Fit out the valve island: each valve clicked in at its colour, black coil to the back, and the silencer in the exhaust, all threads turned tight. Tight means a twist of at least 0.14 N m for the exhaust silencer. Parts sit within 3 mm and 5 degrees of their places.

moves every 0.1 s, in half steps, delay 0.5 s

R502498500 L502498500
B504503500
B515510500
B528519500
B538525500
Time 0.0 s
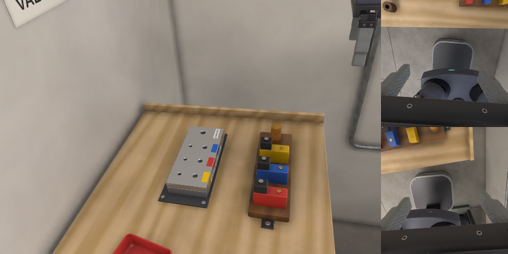C536 R573570398500600500534500594110e651516404 L560553325500600500534500594110e607514265

R493502496 B540527500
B536524500
B526517500
L513496501 B513509500
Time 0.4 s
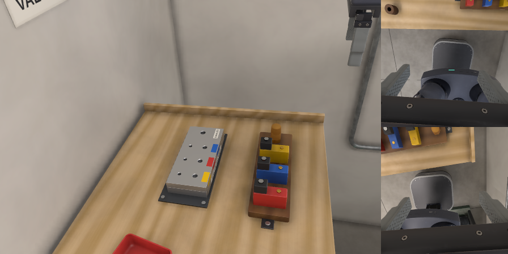C536 R567569397500600500534500594110e643516402 L554553323500600500534500594110e599514263

hold
hold
hold
hold
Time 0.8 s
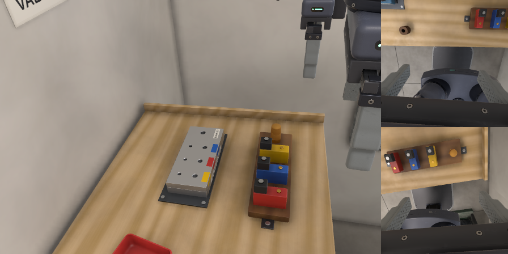C536 R548570392501600500534500594110e628516399 L535553319500600500534500594110e584514259

hold
hold
hold
R495514497500500500460 L495498479
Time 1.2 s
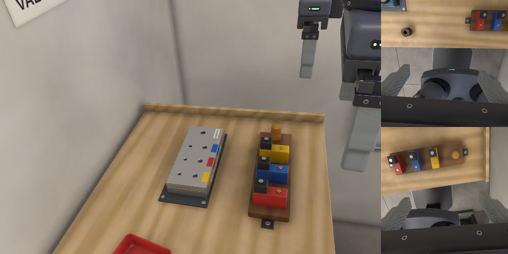C536 R548570391500600500534500594110e625516397 L535553318500600500534500594110e581514258

R489532496500500500460 L485500456
R482548494500500500460 L483500444
R478558493500498500500 L486500448
R473568492500496500460 L488498458
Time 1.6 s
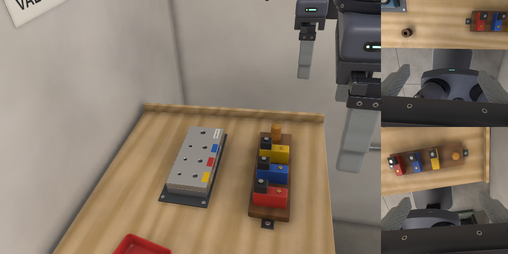C536 R547570391500600500534500594110e625516398 L534553318500600500534500594110e581514258

R473576492500494502460 L491498471
R474578494500492502465 L497498486
R476578493500492500500
R480570494
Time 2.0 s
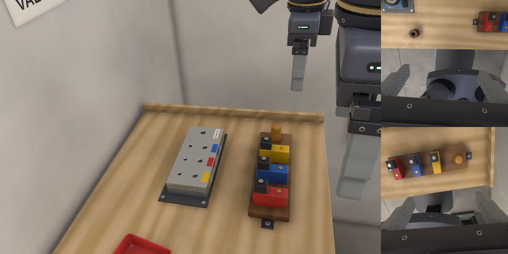C536 R544578391500600500534500594090e622516398 L531553309500600500534500594110e582514254

R486558495500498502500
R493542497
R498532499
R498520499
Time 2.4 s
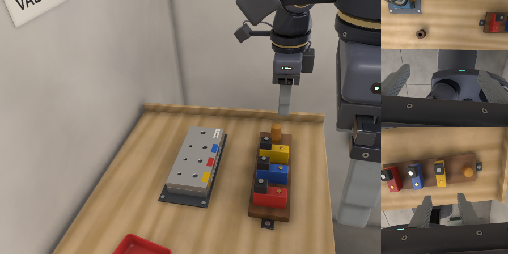C536 R536598389501600500528500596034e611519399 L529553304500600500534500594110e584514252

R500510498
R502504500
hold
R502498500
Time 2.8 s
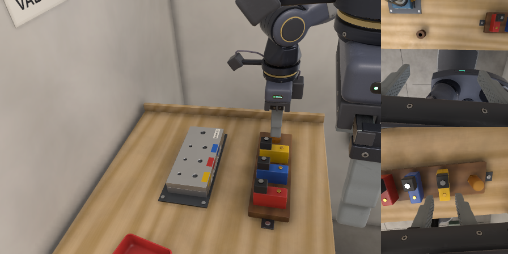C536 R534608388500600500527500596034e606521400 L529553304500600500534500594110e584514252

hold
hold
hold
hold
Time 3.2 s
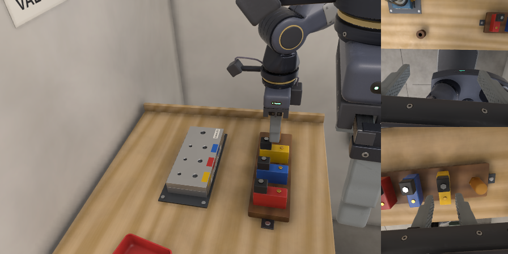C536 R534610388500600500527500596034e605521400 L529553304500600500534500594110e584514252

R504496499 L504498499
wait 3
R502522500
R503546497500498500500
R504556499
R502556500
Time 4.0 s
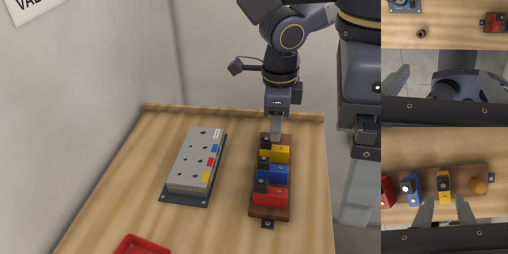C536 R534610388500600500527500596034e606521400 L529553304500600500534500594110e584514251

R502544500
R502526500
R502512500
hold
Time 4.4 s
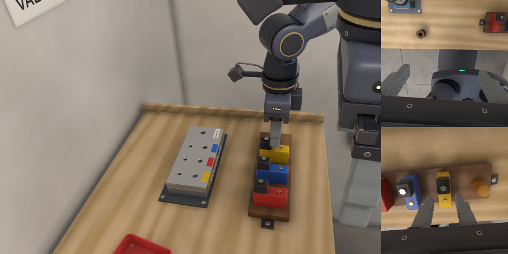C536 R534615388500600500527500596034e604522400 L529553304500600500534500594110e584514251

hold
hold
R502498500500500500466
hold
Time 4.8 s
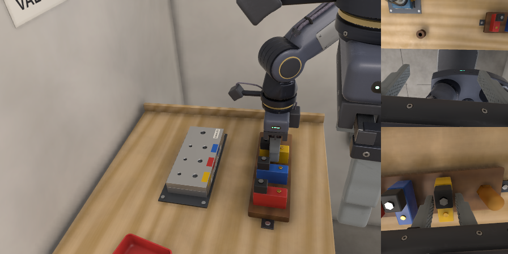C536 R534624388500600500527500596034e599524401 L529553304500600500534500594110e584514251

hold
hold
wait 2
R502490500
R502472500
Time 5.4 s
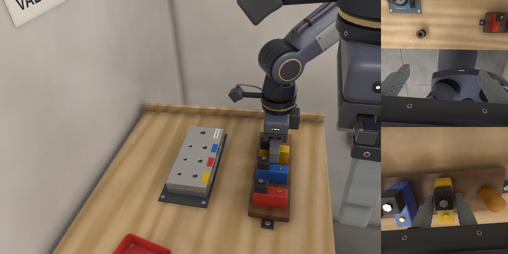C536 R534625388500600500527500596024e599524401 L529553304500600500534500594110e584514251

R496452499
R487438497
R469434491
R445442484
R427458480
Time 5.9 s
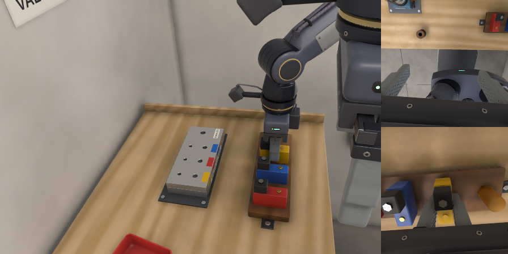C536 R534624388500600500527500596023e599524401 L529553304500600500534500594110e584514251

R419474478
R414484477
R414492477
R412500478
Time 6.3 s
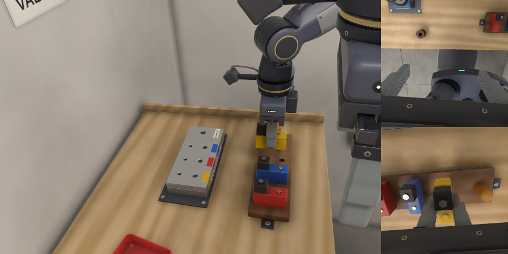C536 R529611387500600500527500596023e599523399 L530553304500600500534500594110e584514251

R412504478
R419510480
R434514483
R450518489
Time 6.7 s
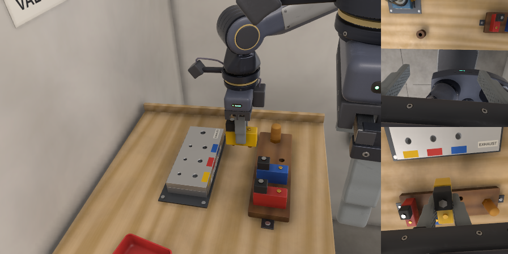C536 R510605382501600500527500596023e583531394 L529553304500600500534500594110e584514251

R468520493
R483516496
R493512497
R500506500
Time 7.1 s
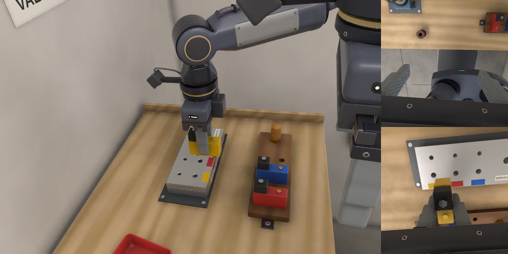C536 R492608378501600500526500596023e567543387 L529553304500600500534500594110e584514251

hold
hold
hold
hold
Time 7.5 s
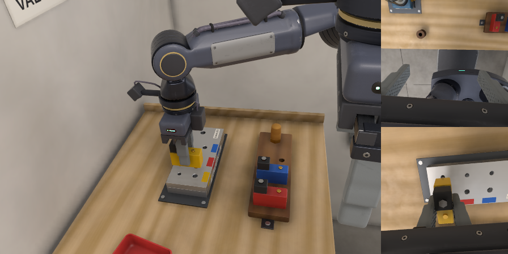C536 R485612376500600500526500596023e563549384 L529553304500600500534500594110e584514251

hold
R500510502498500500500
R497522503
R498524500
R500518500
R502518500
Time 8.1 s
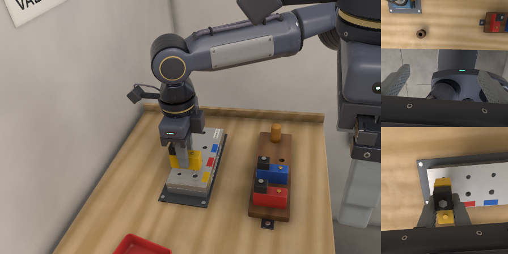C536 R485613376500600500527500596023e563549385 L529553304500600500534500594110e584514251

R504522499
R502530500
R502530500
R502530500
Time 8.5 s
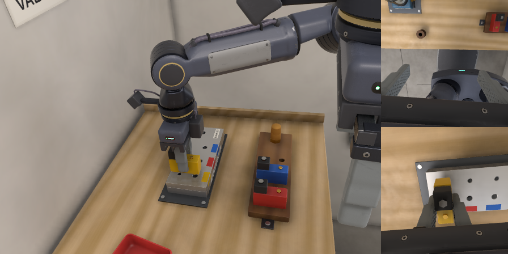C536 R484617376500600499527501596023e562551385 L529553304500600500534500594110e584514251

hold
hold
R502514500
R502504500
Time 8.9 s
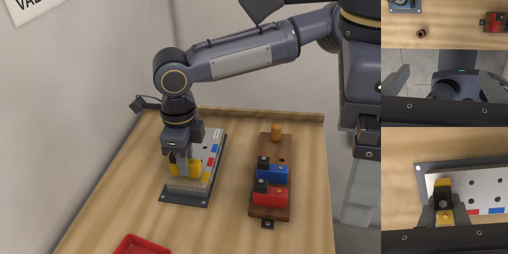C536 R484620376500600500527501596023e561551386 L530553304500600500534500594110e584514251

R504498499
R504494499
hold
hold
R502494500500500500511
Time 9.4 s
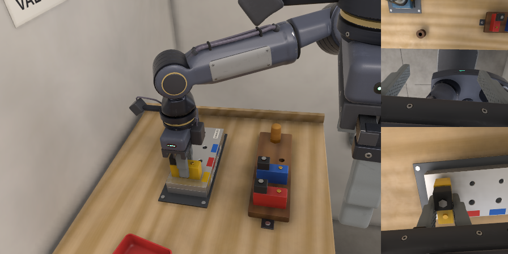C536 R484620376500600500527500596023e561551385 L529553304500600500534500594110e584514252

hold
hold
hold
hold
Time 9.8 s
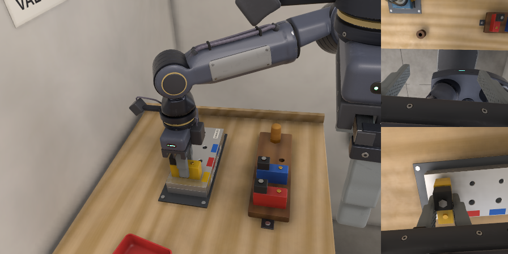C536 R484620376500600500527500596023e562551385 L529553304500600500534500594110e584515251

hold
R504492501
R504474501
R513458495
R528452487e522470507
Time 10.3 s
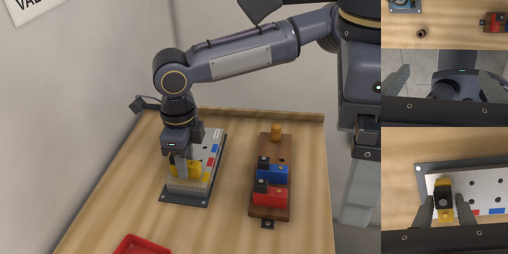C536 R484619376500600500527500596034e562551385 L529553304500600500534500594110e584514251

R548456478
R569468471
R580480465
R582490464
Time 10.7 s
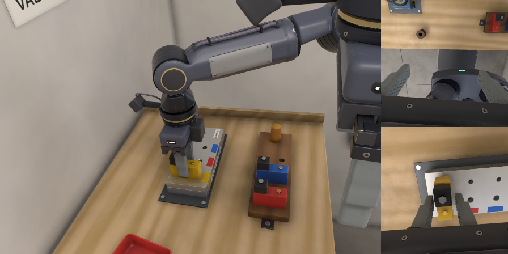C536 R484616376500600500527500596034e563548385 L529553304500600500534500594110e584514251

R582496464
R582500464
R576502465
R567504470
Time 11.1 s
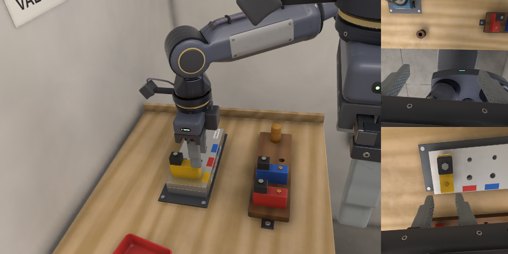C536 R496608371499600500527500596034e574536388 L529553304500600500534500594110e584514251

R554504477
R541506482
R526508488
R513508495
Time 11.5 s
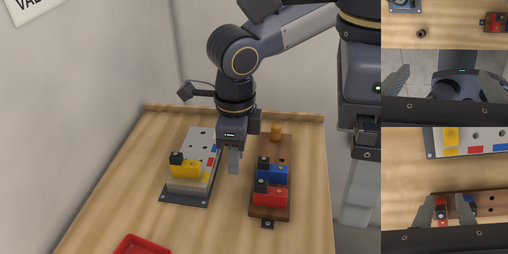C536 R514607362499600500527500596034e586526388 L529553304500600500534500594110e584514251

R506506499
hold
hold
R502498500
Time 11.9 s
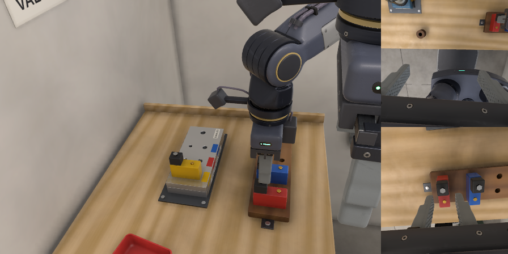C536 R524609358499600500527500596034e591523388 L529553304500600500534500594110e584514251

hold
R502510500
R504532499
R504550499
